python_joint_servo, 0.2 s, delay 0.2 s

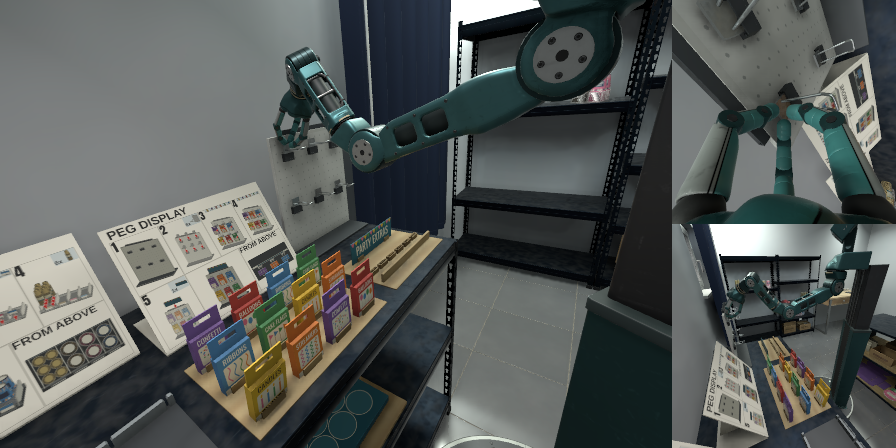R joints -28 63 80 -32 -87 -127, 687 256 369, 46 26 -85, -80 54 -27, 11, tips 0 -16 153, 11 6 152, -11 6 151. Torso joints 673. Base. Camera -236 462 462, 88 -31 -37, -37 -92 -11
arm.servo_j([-0.481, 1.093, 1.393, -0.557, -1.526, -2.222])
arm.gripper.move(0.011)
arm.move_thumb(0.000, -0.016, 0.153)
arm.move_index(0.011, 0.006, 0.152)
arm.move_middle(-0.011, 0.006, 0.151)
torso.move(0.673)
base.move(0.000, 0.000, 0.000)

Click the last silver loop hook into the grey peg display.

arm.servo_j([-0.479, 1.096, 1.354, -0.552, -1.522, -2.219])
arm.gripper.move(0.010)
arm.move_thumb(0.000, -0.012, 0.152)
arm.move_index(0.011, 0.007, 0.153)
arm.move_middle(-0.012, 0.007, 0.153)
